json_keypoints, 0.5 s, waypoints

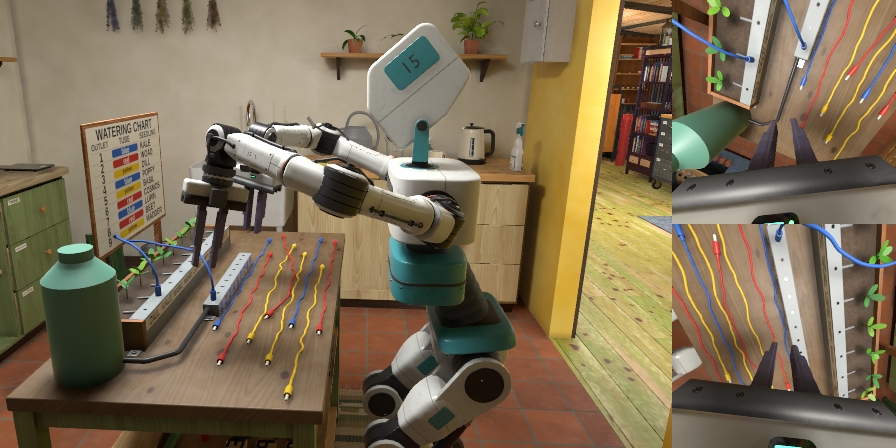R 519 -32 163, 15 -9 -99, 91 -38 17, 24. L 554 323 188, 17 17 -97, -88 -41 -23, 24. Base. Camera 242 1375 570, 3 -96 -27, -100 -4 1
{"right": {"points": [501.4, -21.3, 280.8, 498.8, -23.7, 158.8, 539.0, -40.4, 166.3]}, "left": {"points": [533.7, 302.2, 304.5, 534.6, 313.7, 183.0, 573.8, 332.1, 193.1]}, "base": [0.0, 0.0, 0.000]}

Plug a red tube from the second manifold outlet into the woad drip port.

{"right": {"points": [506.8, -126.3, 195.3, 486.0, -184.5, 90.1, 529.8, -189.4, 93.4]}, "left": {"points": [508.4, 301.7, 189.6, 489.1, 368.3, 89.2, 533.2, 372.6, 93.4]}, "base": [-0.1, 0.0, 0.000]}
